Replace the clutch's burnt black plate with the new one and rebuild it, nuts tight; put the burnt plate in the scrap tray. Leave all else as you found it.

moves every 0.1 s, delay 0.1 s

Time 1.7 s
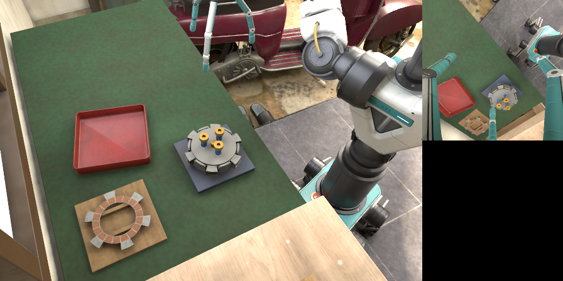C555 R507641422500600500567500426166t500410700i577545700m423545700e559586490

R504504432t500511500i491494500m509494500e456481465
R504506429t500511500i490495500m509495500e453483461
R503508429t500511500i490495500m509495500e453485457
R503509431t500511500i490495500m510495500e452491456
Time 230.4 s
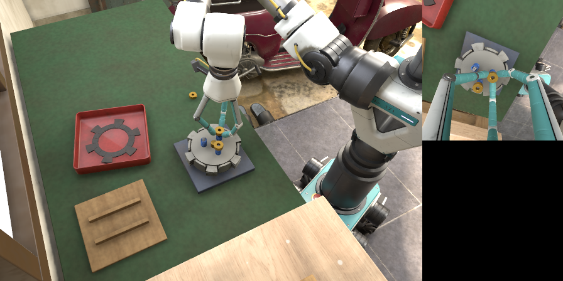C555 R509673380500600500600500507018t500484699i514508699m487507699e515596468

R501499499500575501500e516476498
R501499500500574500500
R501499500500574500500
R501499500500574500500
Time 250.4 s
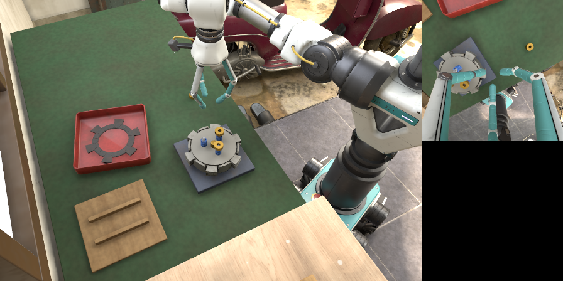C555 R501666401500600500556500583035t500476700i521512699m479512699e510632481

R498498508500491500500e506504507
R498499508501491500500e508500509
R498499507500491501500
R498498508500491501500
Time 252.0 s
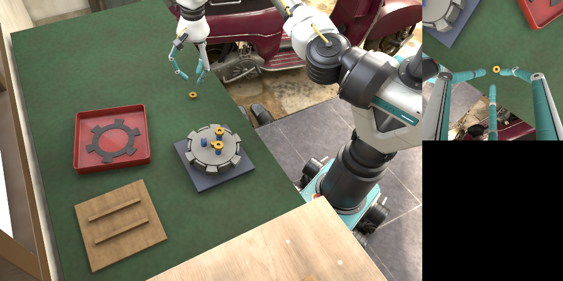C555 R491677432500600499428500569035t500476700i521512699m479512699e542626502

R499535505501459500500e506510505
R501520501500477500500
R501508500
hold
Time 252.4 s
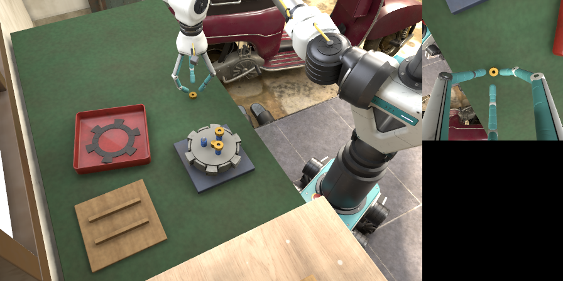C555 R490687433500600500408500539035t500476700i521512699m479512699e544628504

hold
hold
R500508499
R499518499
R499523499
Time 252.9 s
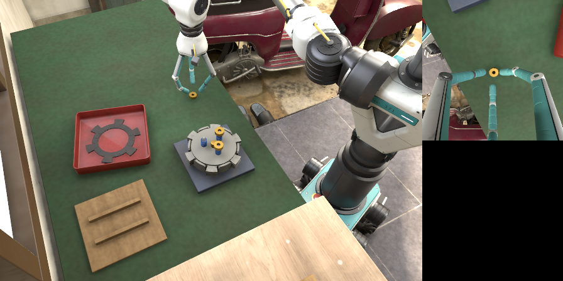C555 R490688433500600500408500539035t500476700i521512699m479512699e544628504

R500521500
R501513500
hold
hold
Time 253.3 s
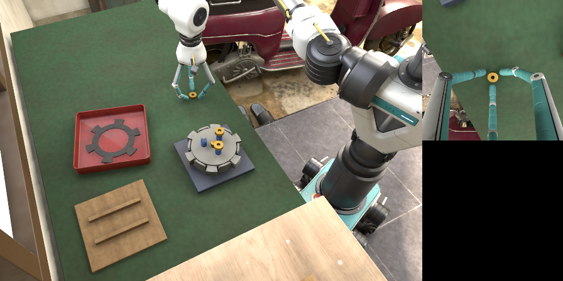C555 R490695433500600500408500539035t500476700i521512699m479512699e544628504

Rt500503500i498499500m502499500
Rt500509500i493496500m507496500
Rt500502500i499499500m501499500
Rt500506498i492495498m508495498
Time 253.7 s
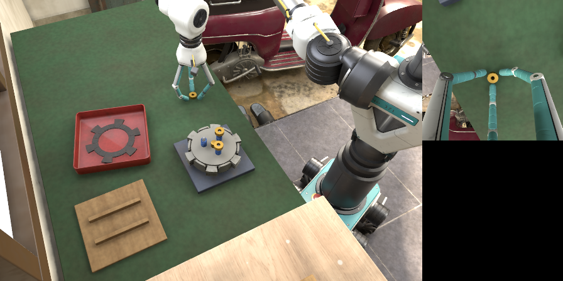C555 R490695433500600500408500539026t500482700i517510699m483510699e545628504

Rt500503500i498499500m501499500
Ri497498500m503498500
Rt500501500i497498500m503499500
Rt500508496i487492495m513493495
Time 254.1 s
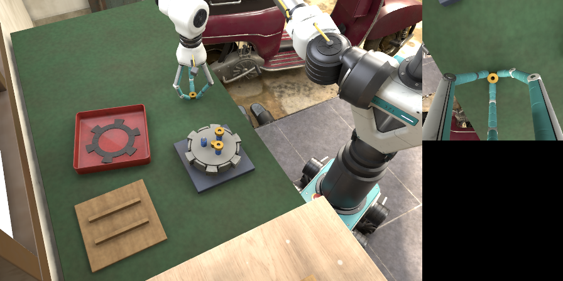C555 R490695433500600500408500539021t500484700i515509699m485509699e545628504

Rt500515494i479488491m521488491
Rt500517493i477487490m522487490
Rt500516494
hold
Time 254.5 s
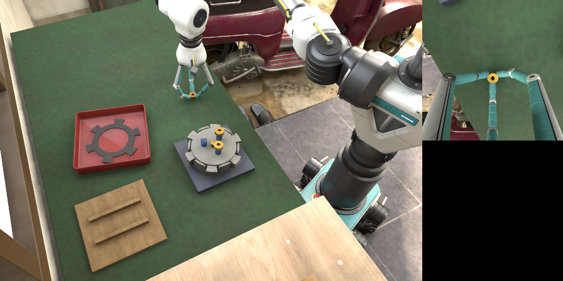C555 R490695433500600500408500539018t500486698i513508699m487508698e545628504

hold
R502487499500494500500
R502473499500487500500
R502453498500478500500
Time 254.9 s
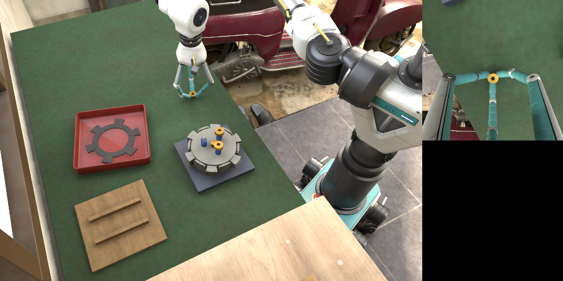C555 R490692433500600500406500533017t500486698i513508699m487508698e544628504

R502440495500470500500e487492493
R504436484500463500500e481482488
R507442471500459500500e474475482
R509458455501459500500e465475475
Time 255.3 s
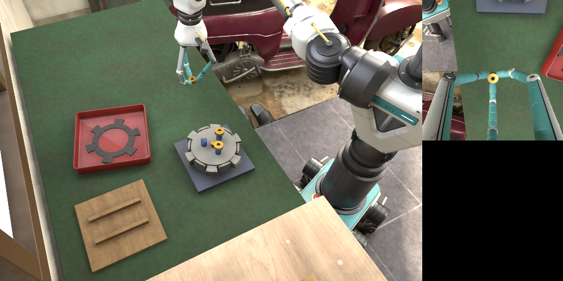C555 R490674430500600500400500500017t500486698i513508699m487508698e541626502

R510474445501462500500e459481471
R510488447500469500500e458494470
R509494455499477500500e460509474
R508497464499482500500e462518475
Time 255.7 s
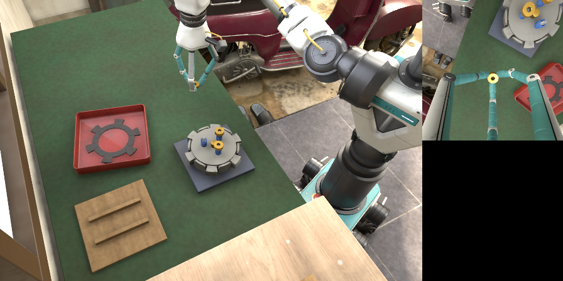C555 R493666413500600501409500458017t500486698i513508699m487508698e527619492

R507498468499484500500e466517476
R507499468499485500500t500514495m522488490e478498479
R507498466500484500500
R508497464500484500500
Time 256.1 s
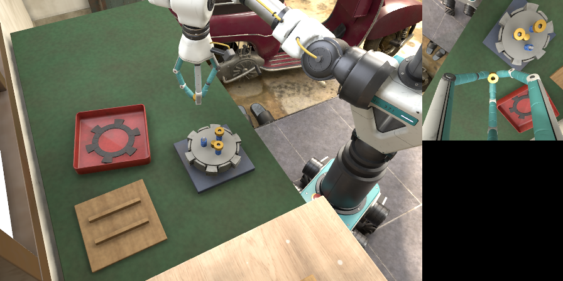C555 R495666400500600500420500440017t500486698i514508699m487508698e515619483

R507498462500483500500
R507499459499481500500i477488490
R509499451499476500500
R510503449499474500500
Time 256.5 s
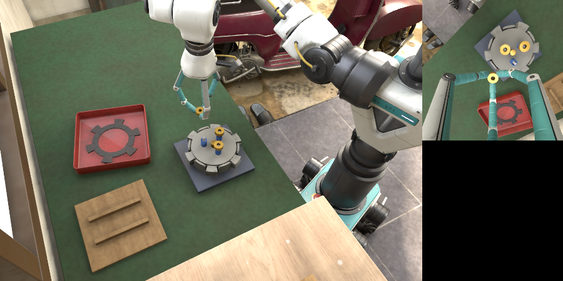C555 R497666386500600501436501423017t500485698i514508699m487508698e514602472

R509510459499475500500
R506513475499481500500
R503510490498489500500
R502504497
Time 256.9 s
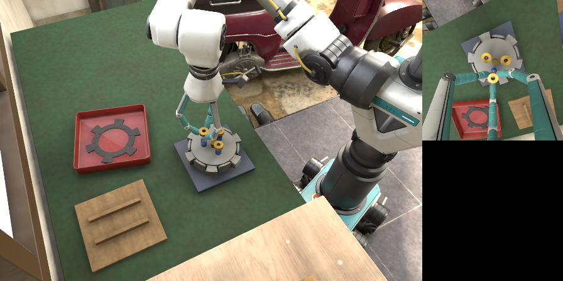C555 R498669375500600501457500410017t500485698i514508699m487508698e511595463

hold
hold
R501502500e497510500
R501504501
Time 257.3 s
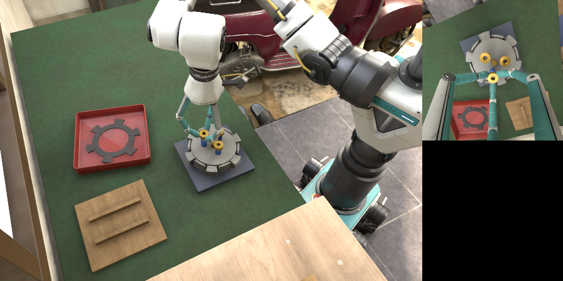C555 R498670375500600499458499409017t500485698i514508699m487508698e511597464

R501506501
R501505501
hold
Rt500514496i476488490m521487491
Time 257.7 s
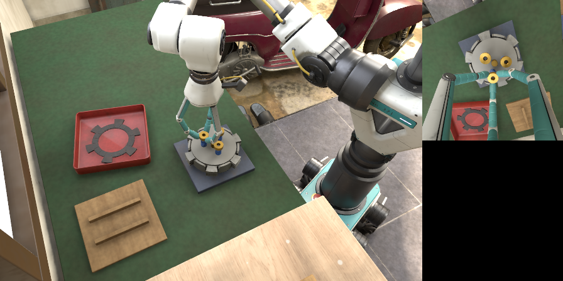C555 R498672375500600499458499409017t500485698i514508699m487508698e510599464

hold
hold
R501499499501525500500
R501499499501550500500
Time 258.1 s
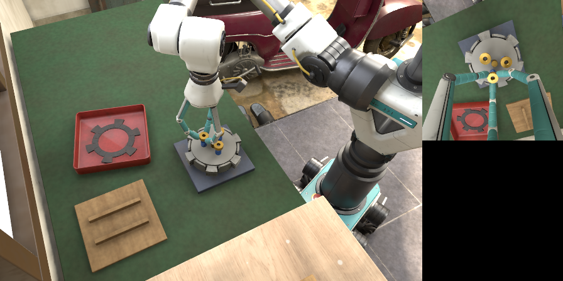C555 R498673375500600500452500412017t500485698i513508699m487508698e510598464

R502499500500568500500
R502499500500574500500
R501499500500575500500e517476497
R501499500500575500500
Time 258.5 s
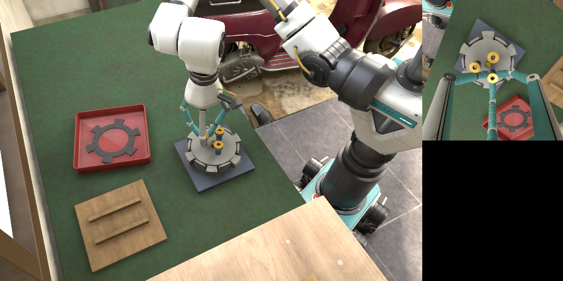C555 R498673375500600500403500476017t500485698i513508699m487508698e515591462

R502499500500575501500
R502499500500576501500e523470490
R502499500500576500500e521474490
R501499500500576500500e513484493
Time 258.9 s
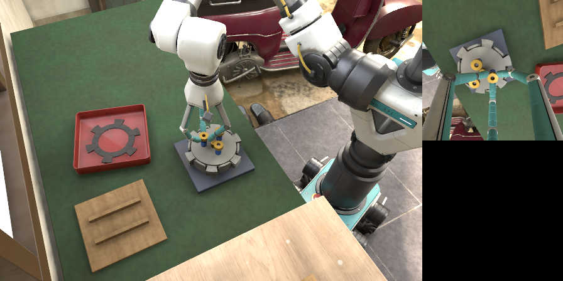C555 R498673375500600500415500552017t500485698i513508699m487508698e521583460

R501499500499575500500e505494497
R501499500500575500500e500499499
R502499500500576500500e498501500
R502499500500576500500e497503500
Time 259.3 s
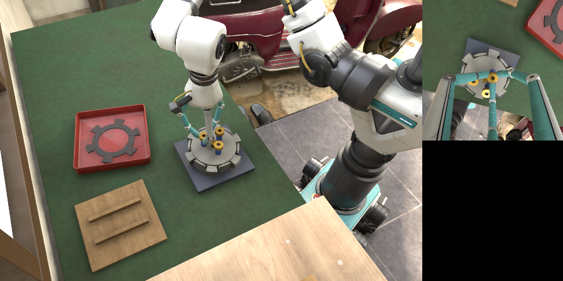C555 R498673375500600500498500600017t500485698i513508699m487508698e525578458

R502499500500576500500e497503501
R502499500500575500500e497503500
R501499500500575500500e497502500
R501499500500576500500e498501499
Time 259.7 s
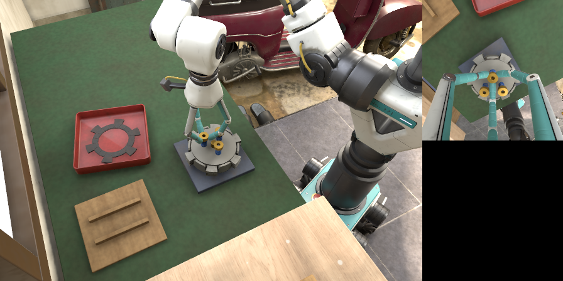C555 R498673375500600500569500572017t500485698i513508699m487508698e525578458

R502499500500576500500e498501499
R502499500501576500500e498501498
R502499500500576500500e497503499
R501499500500576500500e495505501
